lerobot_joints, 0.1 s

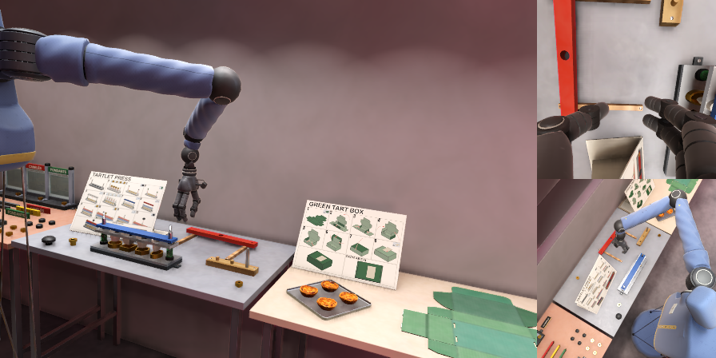R joints 86 66 -113 105 -65 -8 -41, 637 -502 950, -1 0 -100, -98 19 1, 53, tips 0 -38 176, 15 37 178, -15 37 178. Torso joints 923. Base. Camera -900 -1172 1419, 96 20 -17, 22 -97 7
{"j1.pos": 86.2, "j2.pos": 65.6, "j3.pos": -112.8, "j4.pos": 104.8, "j5.pos": -65.2, "j6.pos": -8.0, "j7.pos": -41.3, "grip.pos": 35, "thumb_x.pos": 0.0, "thumb_y.pos": -38.5, "thumb_z.pos": 176.1, "index_x.pos": 15.2, "index_y.pos": 37.1, "index_z.pos": 178.0, "middle_x.pos": -15.2, "middle_y.pos": 37.2, "middle_z.pos": 177.9, "t1.pos": 923.0, "forward.pos": 0.0, "left.pos": 0.0, "turn_left.pos": 0.0}

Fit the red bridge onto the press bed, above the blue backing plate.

{"j1.pos": 86.0, "j2.pos": 64.1, "j3.pos": -112.6, "j4.pos": 97.8, "j5.pos": -64.5, "j6.pos": -5.6, "j7.pos": -45.6, "grip.pos": 35, "thumb_x.pos": 0.0, "thumb_y.pos": -38.6, "thumb_z.pos": 176.1, "index_x.pos": 15.2, "index_y.pos": 37.3, "index_z.pos": 178.0, "middle_x.pos": -15.2, "middle_y.pos": 37.5, "middle_z.pos": 177.9, "t1.pos": 926.0, "forward.pos": 0.0, "left.pos": 0.0, "turn_left.pos": 0.0}
